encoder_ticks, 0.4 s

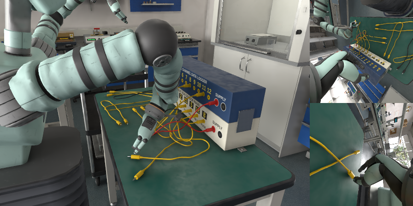R joints 121 44 -123 104 -70 98 -37, 370 -142 39, -34 28 -90, -60 -80 -1, 8, tips 13 24 104, 13 54 105, 5 36 62. L joints 144 103 -91 102 151 -100 -45, 462 349 402, 64 28 -71, 0 93 37, 8, tips 12 -25 104, 13 -54 105, 6 -37 63. Torso joints 176. Base. Camera 218 -733 458, 31 87 -39, 94 -34 -1
3430,2545,647,3227,1251,3166,1624,8,13,24,104,13,54,105,5,36,62,3692,3220,1011,3211,3768,909,1540,8,12,-25,104,13,-54,105,6,-37,63,176,0,0,2048

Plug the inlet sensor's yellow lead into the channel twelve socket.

3389,2525,645,3209,1242,3133,1641,8,13,24,104,13,54,105,5,36,63,3692,3221,1011,3211,3768,908,1541,8,12,-24,105,13,-54,105,5,-37,62,176,0,0,2048
